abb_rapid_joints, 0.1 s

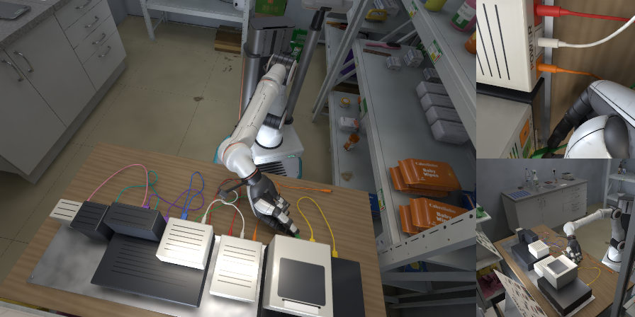R joints 38 11 90 28 85 70, 683 -183 105, 82 57 -2, -5 3 -100, 0, tips 22 51 176, 23 80 177, 9 62 98, -14 58 86, -30 57 78. Torso joints 175. Base. Camera 854 -434 810, -54 18 -82, 24 97 5
MoveAbsJ [38.0,10.8,89.7,28.3,85.5,69.7], vmax, fine, tool0;
g_MoveTo 0.0;
Set_thumb [21.7,51.3,175.9];
Set_index [22.9,80.3,177.3];
Set_middle [9.4,62.2,97.5];
Set_ring [-13.6,57.9,86.2];
Set_little [-29.9,57.0,78.4];
Set_torso [175.0];
Set_base [0.0,0.0,0.0];

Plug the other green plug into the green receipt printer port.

Set_thumb [22.0,56.4,175.0];
Set_index [23.7,74.9,175.5];
Set_middle [9.4,62.2,93.5];
Set_ring [-14.6,58.9,82.2];
Set_little [-30.0,58.0,75.4];
Set_base [0.0,-0.1,0.0];
